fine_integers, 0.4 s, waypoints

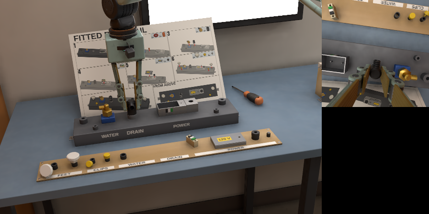R 540 -815 104, 0 0 -100, 100 0 0, 31. Base. Camera 604 395 677, -12 -89 -45, -98 17 -6
54013,-81465,10358,22193,22189,-26,3057,0,0,0

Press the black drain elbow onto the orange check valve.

54013,-81464,10559,22196,22188,-28,4079,-15,-2,0
